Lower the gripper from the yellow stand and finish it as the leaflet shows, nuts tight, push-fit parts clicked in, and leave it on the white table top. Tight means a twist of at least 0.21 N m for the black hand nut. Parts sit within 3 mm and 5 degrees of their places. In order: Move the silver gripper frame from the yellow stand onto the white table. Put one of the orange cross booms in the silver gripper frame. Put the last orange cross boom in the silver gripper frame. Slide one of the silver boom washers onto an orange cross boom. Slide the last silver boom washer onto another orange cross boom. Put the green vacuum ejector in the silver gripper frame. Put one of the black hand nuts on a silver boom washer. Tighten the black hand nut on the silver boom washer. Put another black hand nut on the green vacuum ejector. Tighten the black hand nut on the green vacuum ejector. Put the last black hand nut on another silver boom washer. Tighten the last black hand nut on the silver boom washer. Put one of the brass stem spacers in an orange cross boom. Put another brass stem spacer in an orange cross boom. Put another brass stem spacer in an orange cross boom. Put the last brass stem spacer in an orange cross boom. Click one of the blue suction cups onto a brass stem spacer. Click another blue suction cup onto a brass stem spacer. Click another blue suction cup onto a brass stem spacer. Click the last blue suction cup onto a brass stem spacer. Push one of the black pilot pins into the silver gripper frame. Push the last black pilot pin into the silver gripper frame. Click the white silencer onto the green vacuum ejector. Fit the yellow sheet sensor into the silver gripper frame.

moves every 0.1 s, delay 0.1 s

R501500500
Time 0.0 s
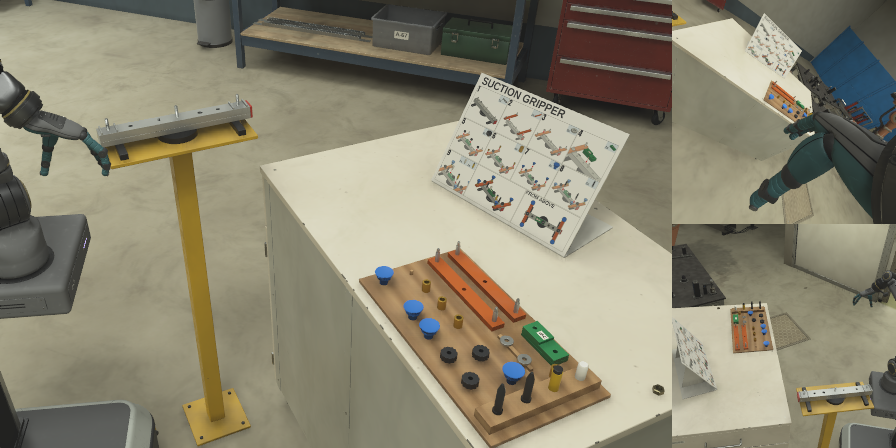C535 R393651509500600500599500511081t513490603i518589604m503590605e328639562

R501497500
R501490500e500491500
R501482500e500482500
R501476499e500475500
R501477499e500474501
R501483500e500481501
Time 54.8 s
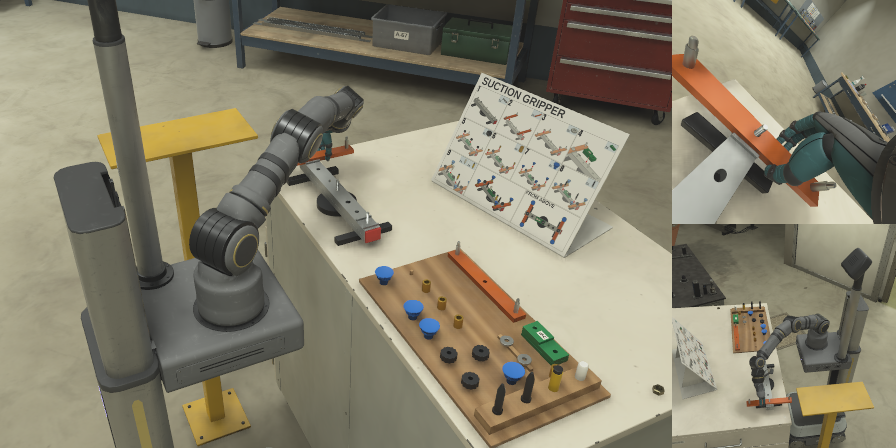C535 R496730662500600500459500591025t513521605i520559605m506559605e483667567

Rt501512497i499493498m500494498
Rt502520494i498488497m500489497
Rt502521493i498488497m499489496
Rt502521493i498487497m499489496
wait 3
R500499500500498500500
R500499500500497500500
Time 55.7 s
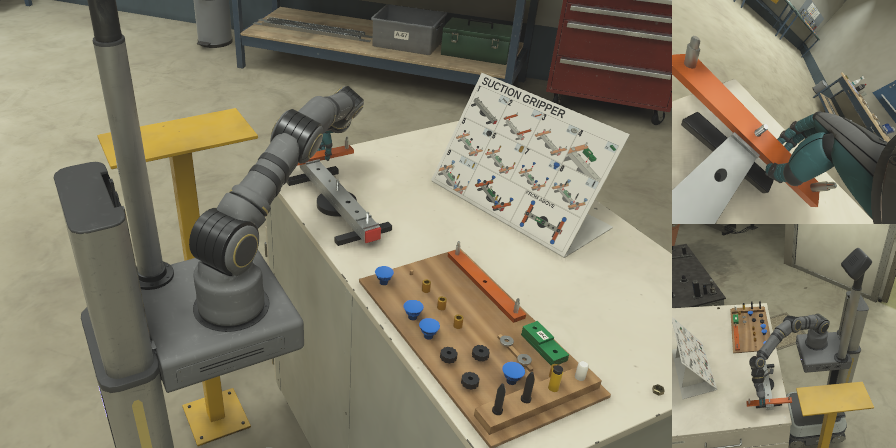C535 R496730662500600500458500591024t513521604i520559606m505559605e483667567

R500499500500497500500
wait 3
Rt501511498i500494499m500495499
Rt500501500i500499500m500499500
Rt500499500i500501500m500501500
Rt500499500i500502500m500502500
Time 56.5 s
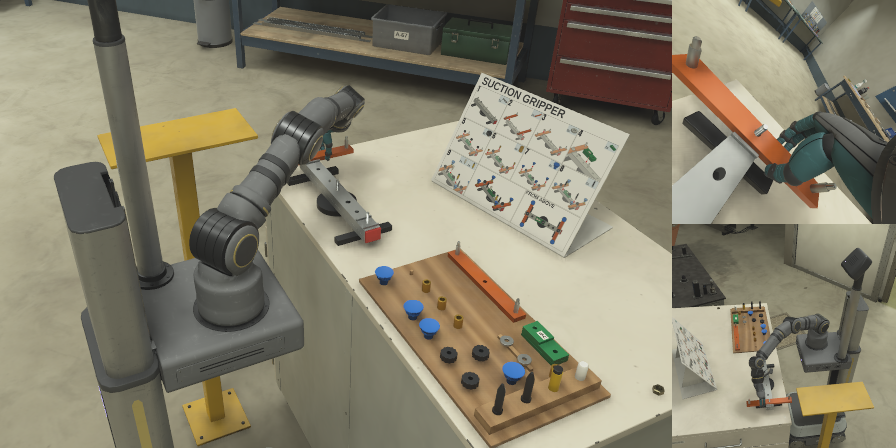C535 R495730662500600500456500590029t513519605i520561606m505561605e483668568

Rt500499500i500502500m500502500
Rt500498500i500503500m500503500
Rt500494500i500504500m500505500
Rt500495500m500503500
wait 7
R502486498
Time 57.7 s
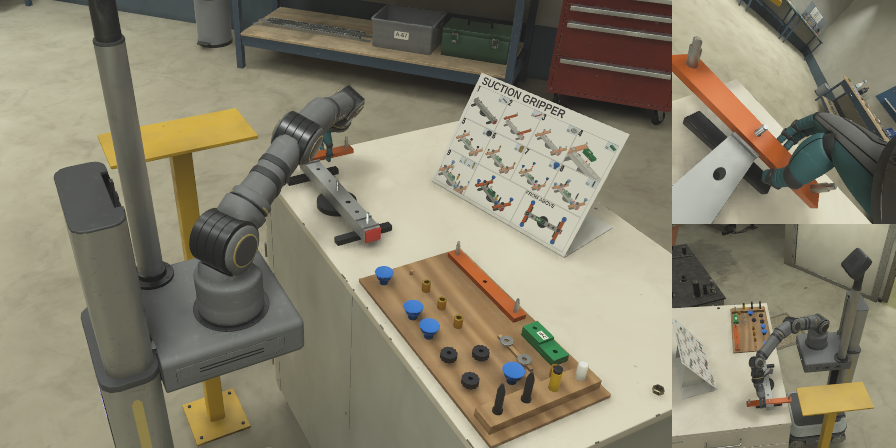C535 R495730662500600500456500590038t513514605i520565606m505565605e483668568

R504473494500502500500m500501500
R513467482500506500500
R522470468500511500500
R532480455500516500500
R537490447500519500500
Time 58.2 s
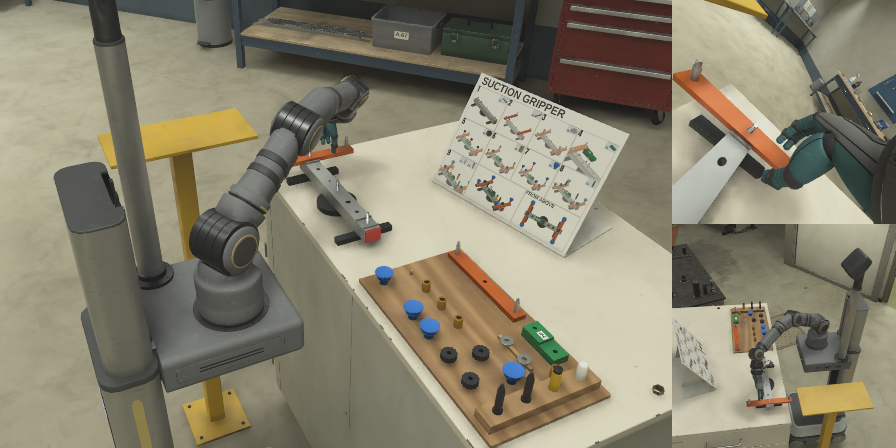C535 R502719654500600500466500594039t513513605i520565606m505566605e484656559

R539497443500520500500
R540499442500521500500
R540499442499521500500
R540500442499521500500
R540500443499520500500
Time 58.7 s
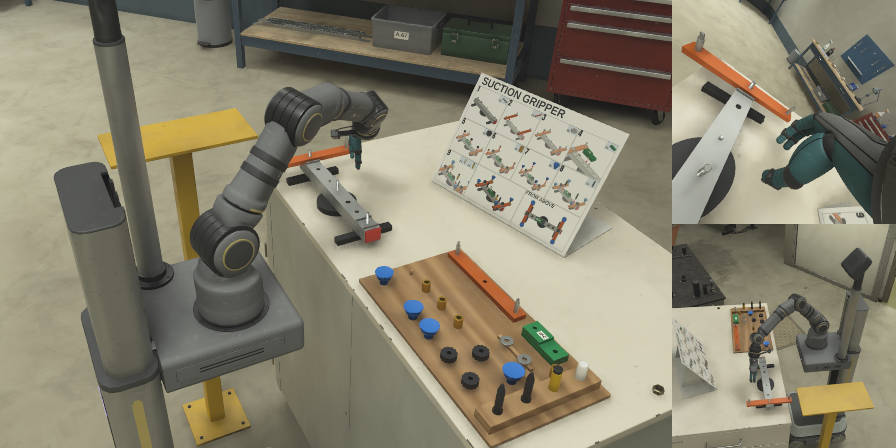C535 R519718629500600500497500600039t513513605i520565606m505566605e483643542

R540500443500520500500
R540499443500520500500
R540500442499520500500
R540500442499521501500
R540500443499521501500
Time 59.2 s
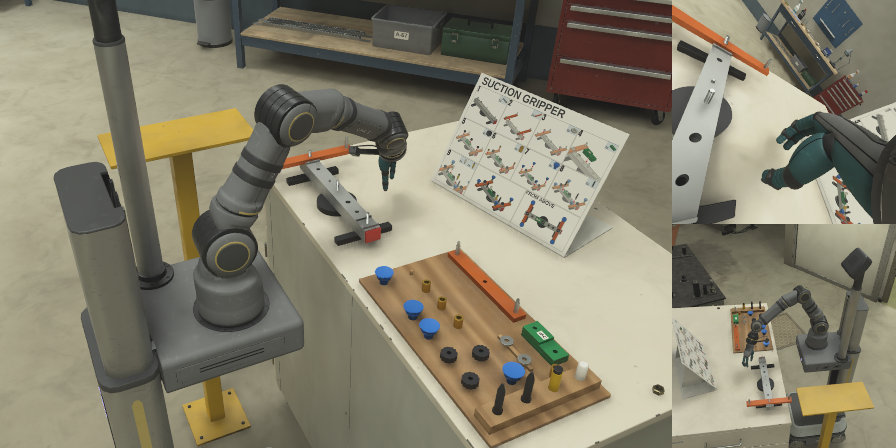C535 R536718605500600500527500596039t513513605i520565606m505566605e480638531

R540500443500521500500
R540499443500520500500
R540500443500520500500
R540500443499521500500
R540500443499521500500
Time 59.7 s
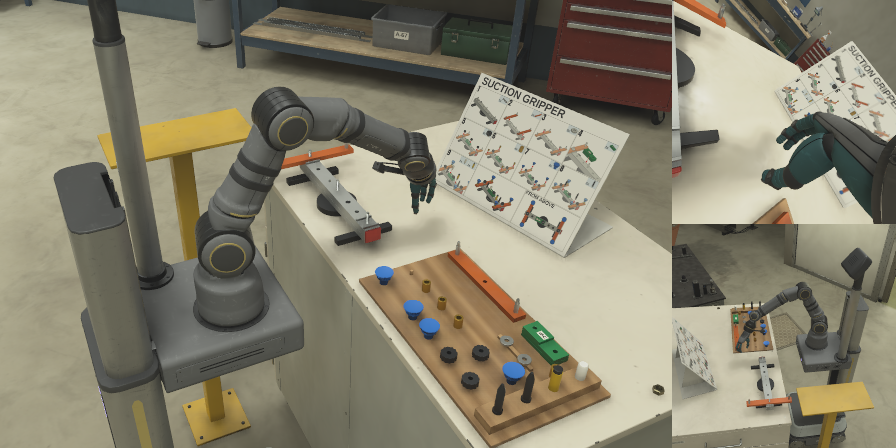C535 R554718580499600500555500583039t513513605i520565606m505566605e480636525

R540500443499521500500
R540500443500520500500
R540502443500521499500
R539510445500521499500
R536519448500521499500e519511499
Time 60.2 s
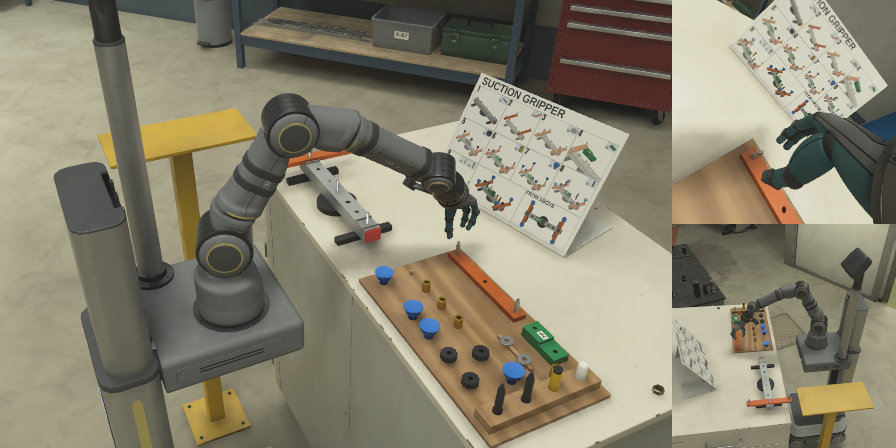C535 R571719556500600501578500562039t513513605i520565606m505566605e484638522

R531529456500519500500e522514500
R525532465499516500500e521515500
R516531477499511500500
R509526487499507500500
R503516494
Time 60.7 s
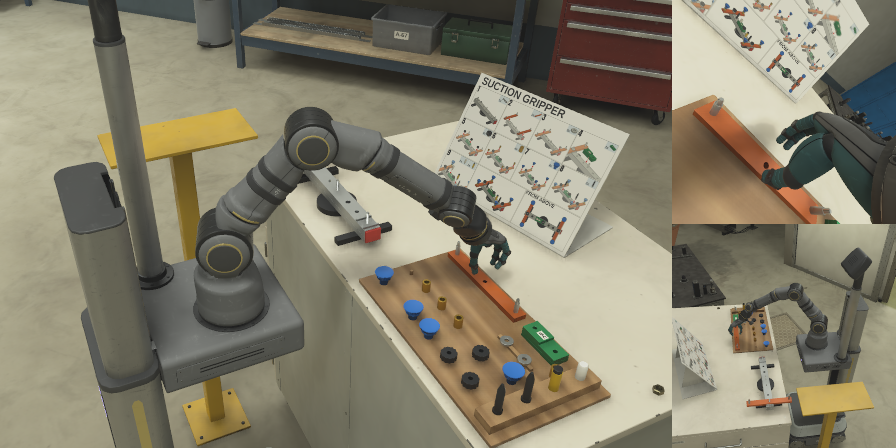C535 R581732542499600500590501544039t513513605i520565606m505566605e492644521

R501508498
hold
hold
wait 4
R500499501
hold
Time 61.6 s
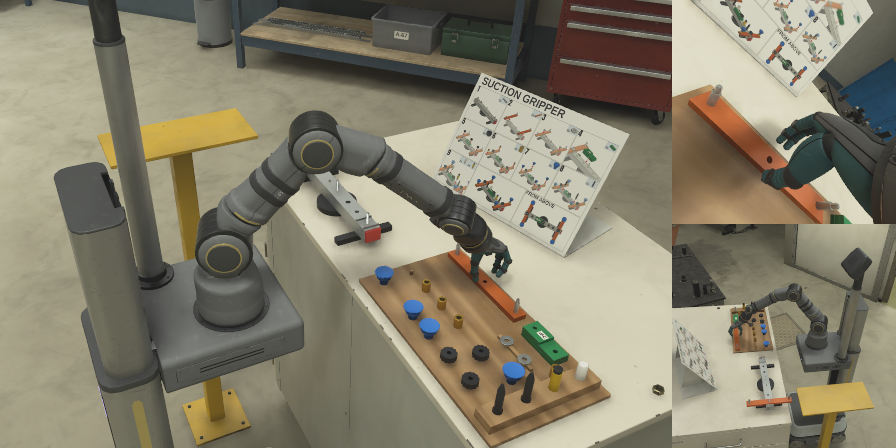C535 R581734542499600500590501543039t513513605i520565606m505566605e493645521

hold
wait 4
R500505499
R500510499
R500513499
R500512499
